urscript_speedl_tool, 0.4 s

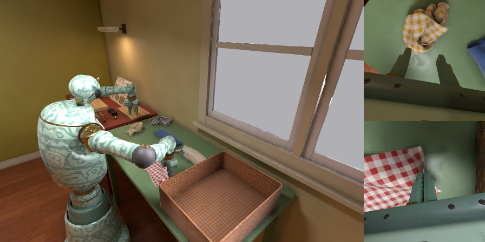R -72 778 903, 4 100 -6, 56 -8 -82, 2. L -409 643 1512, 0 100 1, 98 0 -22, 49. Base. Camera 819, 0 43 90, 100 0 0

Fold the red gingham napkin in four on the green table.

speedl(in_tool([-0.002, 0.042, 0.004, -0.02, 0.00, 0.00]), a=5) # right
rq_move(255) # right
speedl(in_tool([0.000, 0.000, 0.000, 0.00, 0.00, 0.00]), a=5) # left
rq_move(141) # left
set_base([0.000, 0.000, 0.000])
